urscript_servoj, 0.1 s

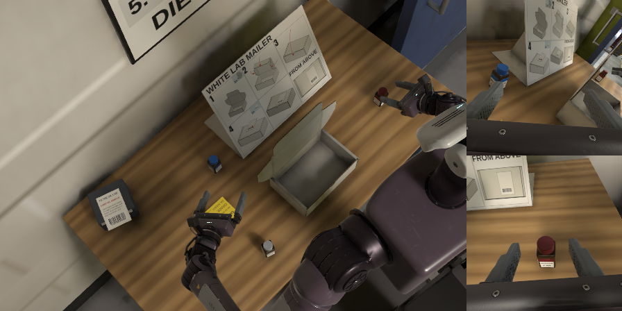R joints -6 67 -52 95 23 -6 -118, 460 -343 902, 83 18 -54, 21 -98 -1, 65. L joints -15 51 -12 83 -30 39 -137, 459 284 960, 62 -75 -24, -66 -66 36, 110. Torso joints 904. Base. Camera -64 447 2488, 37 -15 -92, -55 -83 -9
servoj([-0.1006, 1.1681, -0.9046, 1.6644, 0.4033, -0.0973, -2.0677]) # right
rq_move(103) # right
servoj([-0.2540, 0.8891, -0.2030, 1.4399, -0.5219, 0.6775, -2.3834]) # left
rq_move(0) # left
set_torso([0.904])
set_base([0.000, 0.000, 0.0000])

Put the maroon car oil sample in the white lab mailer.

servoj([-0.0909, 1.1386, -0.9058, 1.6495, 0.3997, -0.1340, -2.0820]) # right
